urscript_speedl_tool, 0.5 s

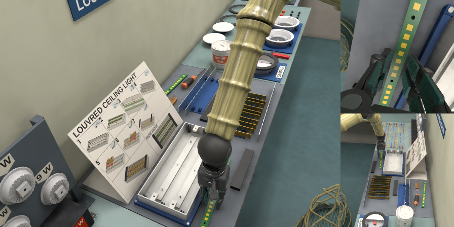R 71 788 489, 0 100 0, -92 0 39, 31. Camera 812, -5 66 75, 100 8 0

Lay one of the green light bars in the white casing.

speedl(in_tool([0.000, -0.002, 0.020, 0.00, 0.00, 0.00]), a=5)
rq_move(185)
